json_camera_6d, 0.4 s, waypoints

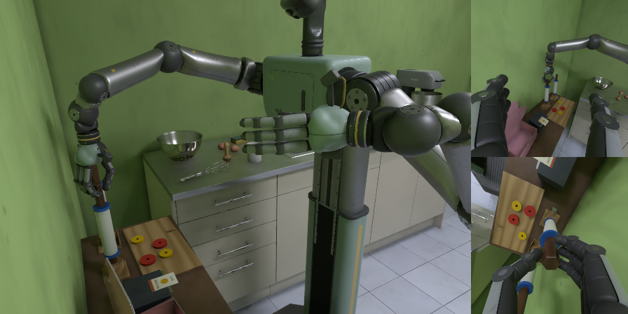R -408 94 968, 3 94 35, -55 31 -77, 25, tips 0 -21 145, 23 16 146, 0 22 148, -23 16 146. L 63 -59 603, -86 -9 51, 51 -32 80, 126, tips 0 76 145, 23 -74 147, 0 -74 147, -23 -74 147. Base. Camera 728, -4 -94 -35
{"right": {"position": [-0.408, 0.094, 0.968], "rotation": [0.833, 0.169, -0.526, -0.552, 0.311, -0.774], "gripper": 0.025, "thumb": [0.000, -0.021, 0.145], "index": [0.023, 0.016, 0.146], "middle": [0.000, 0.022, 0.148], "ring": [-0.023, 0.016, 0.146]}, "left": {"position": [0.063, -0.059, 0.603], "rotation": [-0.097, -0.943, -0.319, 0.509, -0.322, 0.798], "gripper": 0.126, "thumb": [0.000, 0.076, 0.145], "index": [0.023, -0.074, 0.147], "middle": [0.000, -0.074, 0.147], "ring": [-0.023, -0.074, 0.147]}, "base": [0.000, 0.000, 0.000]}

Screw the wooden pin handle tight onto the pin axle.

{"right": {"position": [-0.409, 0.093, 0.968], "rotation": [0.946, -0.143, 0.290, 0.322, 0.323, -0.890], "gripper": 0.032, "thumb": [0.000, -0.025, 0.145], "index": [0.023, 0.023, 0.147], "middle": [0.000, 0.024, 0.147], "ring": [-0.023, 0.023, 0.147]}, "left": {"position": [0.062, -0.059, 0.602], "rotation": [-0.096, -0.943, -0.318, 0.509, -0.321, 0.799], "gripper": 0.126, "thumb": [0.000, 0.076, 0.145], "index": [0.023, -0.074, 0.147], "middle": [0.000, -0.074, 0.147], "ring": [-0.023, -0.074, 0.147]}, "base": [0.000, 0.000, 0.000]}
